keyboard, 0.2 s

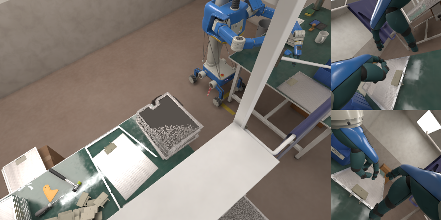R 909 1293 1292, 24 91 -35, 52 -42 -75, 96, tips 15 -12 123, 21 106 124, 4 106 125. L 990 1334 1327, -2 97 -26, 9 26 96, 0, tips 33 -78 95, 29 -110 121, 5 -40 63. Base. Camera 1470, -7 83 55, 100 8 0

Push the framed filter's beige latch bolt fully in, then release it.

esc
